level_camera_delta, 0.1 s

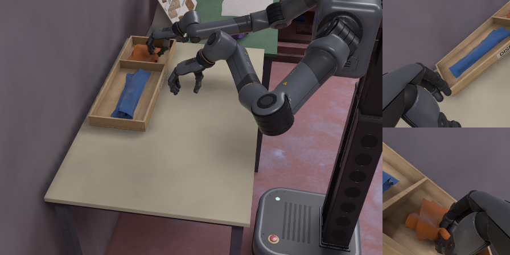R -154 1084 1782, -30 95 5, -94 -31 15, 17, tips 17 31 123, 25 64 124, 6 65 124, -14 64 121. L -16 937 1311, -3 100 0, 98 3 -20, 45, tips 17 -16 124, 26 -78 125, 6 -78 125, -15 -78 121. Base. Camera 1120, 0 65 76, 100 0 0

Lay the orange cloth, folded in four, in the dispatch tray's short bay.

R500500500500500495506t500496500i501502500m500501500r499503500 L500500500500500500501t500500500i500500500m500500500r500500500
